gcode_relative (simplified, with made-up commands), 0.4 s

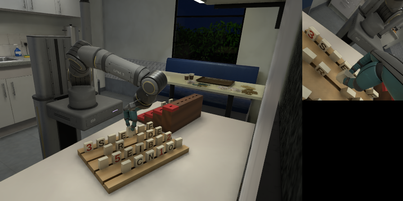R 453 -111 948, 0 0 -100, -95 32 -1, 2, tips 13 29 104, 13 50 105, 5 37 55. Base. Camera 842 -627 1274, -48 81 -32, 85 52 4

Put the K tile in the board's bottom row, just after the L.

G91 G1 X7.7 Y55.6 Z51.1 A0.0 B-0.1 C0.9 S0.0
M100 (middle) 0.0 1.1 -1.5
